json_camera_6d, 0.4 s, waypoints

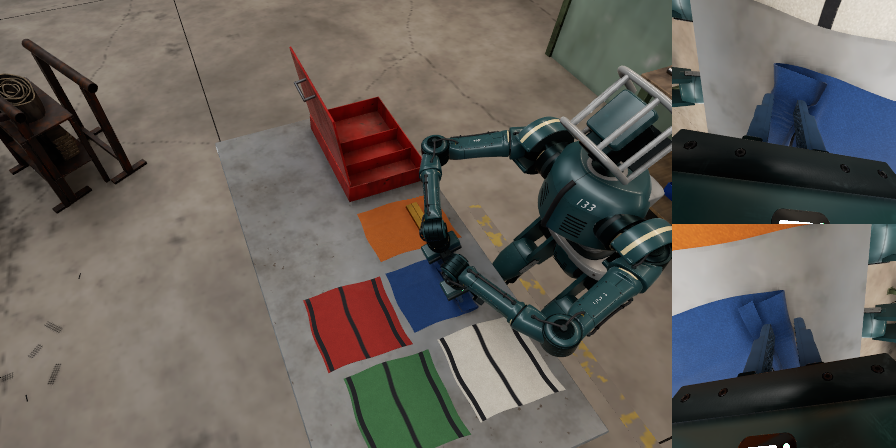R 356 119 1536, 35 49 80, 87 -48 -9, 25. L 396 219 1454, 35 49 80, -88 47 10, 26. Base. Camera 1319, -3 -62 -78
{"right": {"position": [0.356, 0.119, 1.536], "rotation": [-0.337, -0.733, 0.591, 0.874, -0.477, -0.092], "gripper": 0.025}, "left": {"position": [0.396, 0.219, 1.454], "rotation": [0.328, 0.736, -0.592, -0.876, 0.471, 0.101], "gripper": 0.026}, "base": [0.000, 0.000, 0.000]}

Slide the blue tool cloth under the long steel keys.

{"right": {"position": [0.348, 0.121, 1.536], "rotation": [-0.337, -0.734, 0.589, 0.874, -0.477, -0.095], "gripper": 0.025}, "left": {"position": [0.392, 0.221, 1.454], "rotation": [0.328, 0.736, -0.592, -0.876, 0.472, 0.102], "gripper": 0.026}, "base": [0.000, 0.000, 0.000]}
